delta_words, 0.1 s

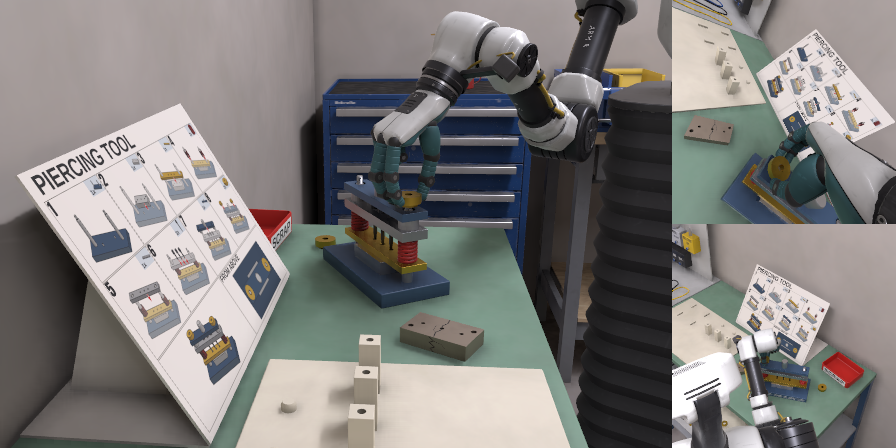R 93 253 889, 0 100 0, -87 0 -50, 27, tips 14 23 124, 24 66 125, 6 65 125, -11 43 56, -22 42 51. Base. Camera 1263, -1 31 95, 100 2 0

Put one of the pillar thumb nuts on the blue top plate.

R down 2 near 1 tipaway 1 ccw 14 tipright 1 open 5t500497500i500504500m500504500r500500500l501499501 B500500500
